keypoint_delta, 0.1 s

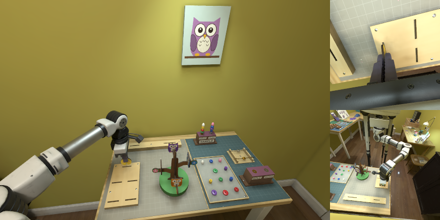R -187 537 459, 1 100 0, 11 0 -99, 3. Base. Camera 608, 0 50 86, 100 0 0

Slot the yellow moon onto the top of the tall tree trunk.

R531459490502500496500500505 B500500500
